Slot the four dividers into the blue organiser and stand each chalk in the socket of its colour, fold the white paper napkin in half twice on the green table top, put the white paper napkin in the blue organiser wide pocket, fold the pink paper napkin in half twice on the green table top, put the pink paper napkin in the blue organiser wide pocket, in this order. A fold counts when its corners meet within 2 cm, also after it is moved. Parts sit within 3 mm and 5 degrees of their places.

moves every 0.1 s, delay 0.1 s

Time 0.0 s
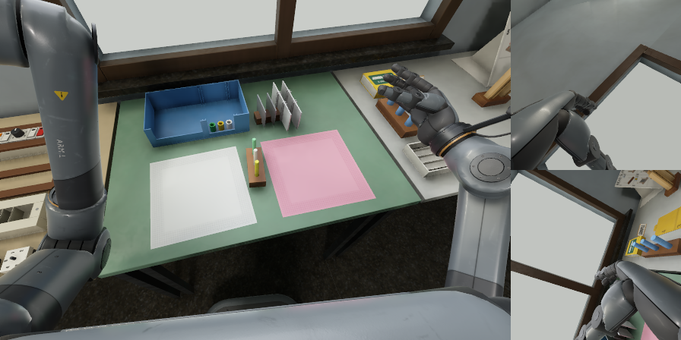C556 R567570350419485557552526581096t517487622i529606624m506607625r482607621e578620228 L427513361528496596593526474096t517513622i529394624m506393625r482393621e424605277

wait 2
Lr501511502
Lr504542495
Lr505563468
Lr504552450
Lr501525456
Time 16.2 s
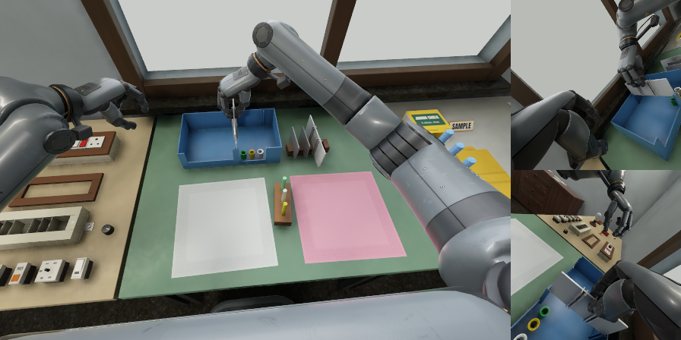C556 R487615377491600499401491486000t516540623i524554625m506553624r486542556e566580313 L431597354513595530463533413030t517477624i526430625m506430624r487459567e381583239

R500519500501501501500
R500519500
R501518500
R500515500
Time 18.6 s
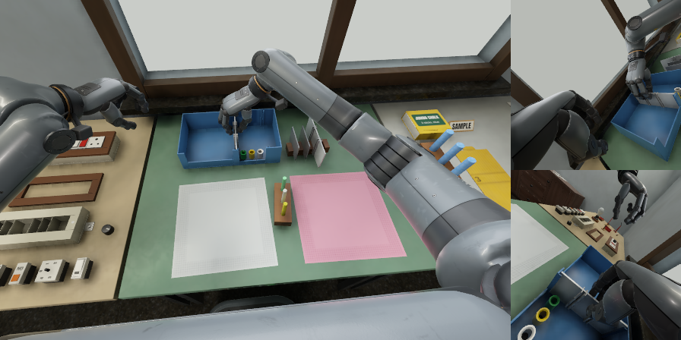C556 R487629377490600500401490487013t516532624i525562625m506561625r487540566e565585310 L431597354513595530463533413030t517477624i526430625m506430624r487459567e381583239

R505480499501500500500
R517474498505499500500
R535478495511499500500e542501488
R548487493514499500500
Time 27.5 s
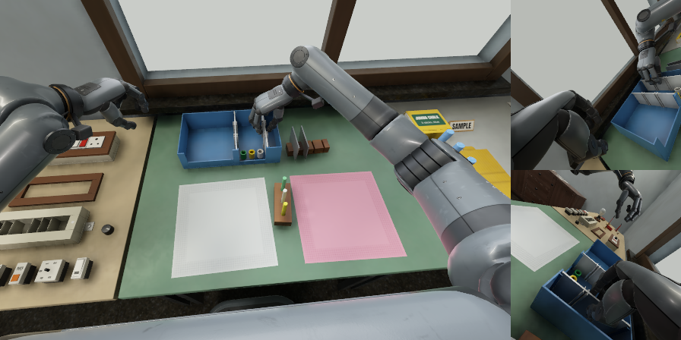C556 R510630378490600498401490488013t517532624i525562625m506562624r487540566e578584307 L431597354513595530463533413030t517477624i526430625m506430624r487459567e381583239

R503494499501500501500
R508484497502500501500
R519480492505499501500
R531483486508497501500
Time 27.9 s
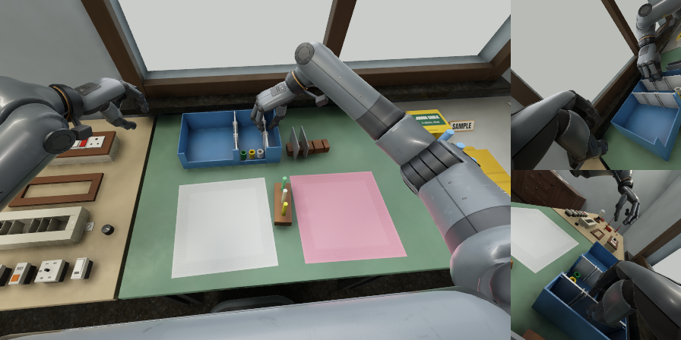C556 R512625377490599500401490487013t517532624i525562625m506562624r487540567e581584306 L431597354513595530463533413030t517477624i526430625m506430624r487459567e381583239

R537488483509497502500
R535493484508497502500
R530496487507497502500
R524498490506498501500
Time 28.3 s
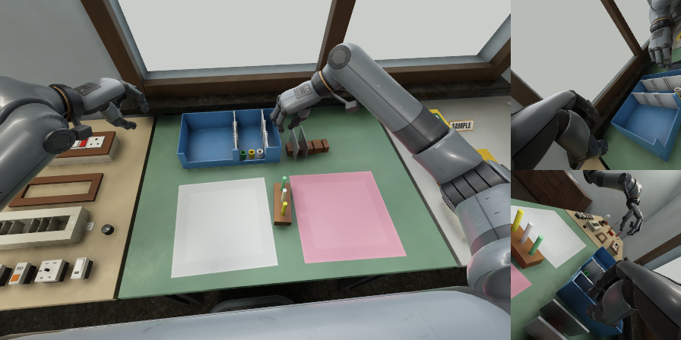C556 R526621371487598513402489481013t517533624i525561625m506562624r487540567e595585297 L431597354513595530463533413030t517477624i526430625m506430624r487459567e381583239

R516499493504499501500
R507500497
R502500499
hold
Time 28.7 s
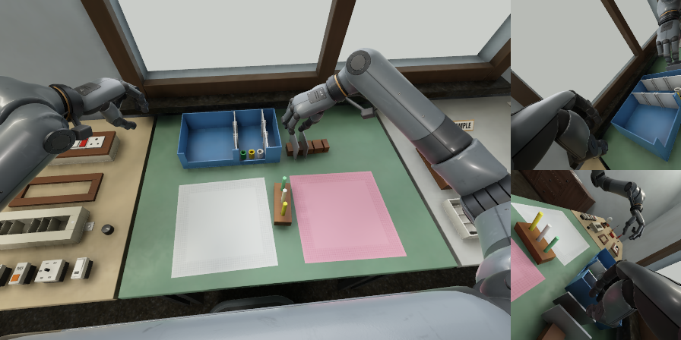C556 R532620369485597518403489479013t517533624i525561625m506562624r487540567e602586291 L431597354513595530463533413030t517477624i526430625m506430624r487459567e381583239

hold
R500506502493500500500
R500513503487500500500
R499517503486500500500
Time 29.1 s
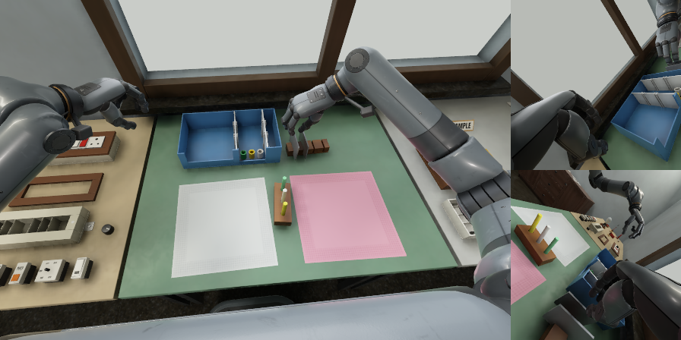C556 R532622370485598511403488480013t517533624i525561625m506562624r487540567e600586292 L431597354513594530463533413030t517477624i526430625m506430624r487459567e381583239

R498517503489500499500
R499516501494500497500
R500513500498500496500
R500507499
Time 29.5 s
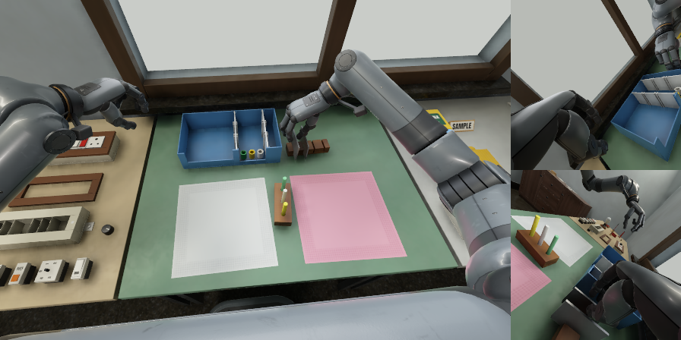C556 R532629370488599498402488482013t517533624i525561625m506562624r487540567e595586297 L431597354513595530463533413030t517477624i526430625m506430624r487459567e381583239

hold
hold
hold
R500500500501500499500t500505500i499494500m500495500
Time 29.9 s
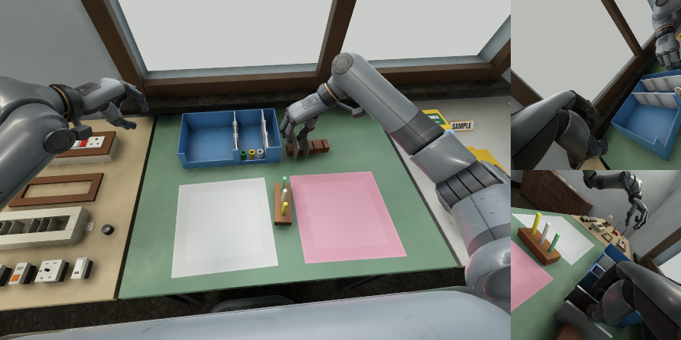C556 R532630369489599498402489482013t517533624i525561625m506562624r487540567e594586297 L431597354513595530463533413030t517477624i526430625m506430624r487459567e381583239

R499500500501500498500
R499500500500500498500t500506500i499493499m500495500
R499499500500500498500t500505500i499494499m500495500
Rt500505500m500495500
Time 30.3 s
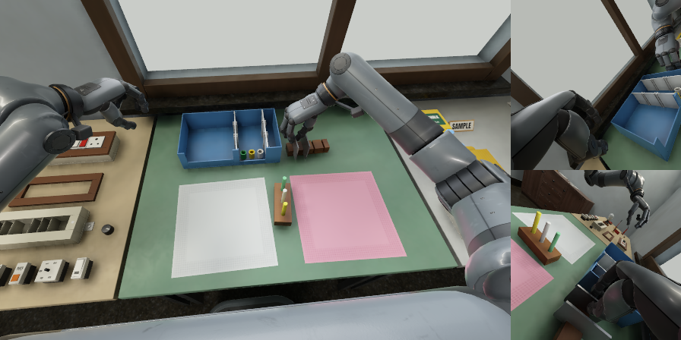C556 R532630370492600498402491482002t517537624i524555625m506557625r487540567e594586298 L431597354513595530463533413030t517477624i526430625m506430624r487459567e381583239

R500500500t500502500i500499500m500497500
Rt501509497i500496498m500498498r500500499e502497501
R500498500t502516493i499492496m500495496r500500497
R500485500t503521491i499489495m500493495
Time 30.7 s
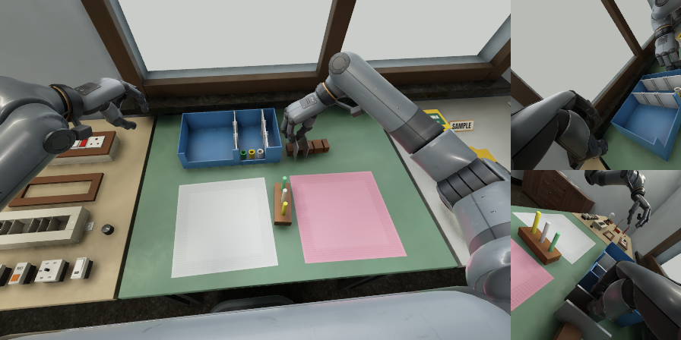C556 R532630370492600499402492482000t516539624i524555625m506554624r487540566e594585298 L431597354513595530463533413030t517477624i526430625m506430624r487459567e381583239

R500470500500502500500t503519492m500492496r500500497
R499458500500508500500r500500497
R497455500500514500500r500500497
R491465503500519500500r500500497
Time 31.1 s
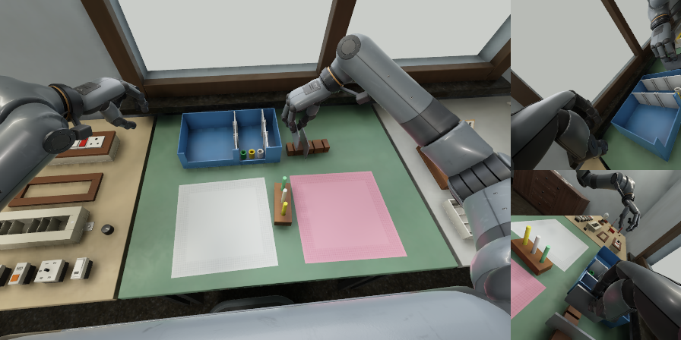C556 R531617370492600499401492490000t516540623i524554624m506554624r487540562e597582298 L431597354513595530463533413030t517477624i526430625m506430624r487459567e381583239

R485480505500523500500
R481491507500525501500i499489496r500501497
R480497508500525501500
R480499507500525500500
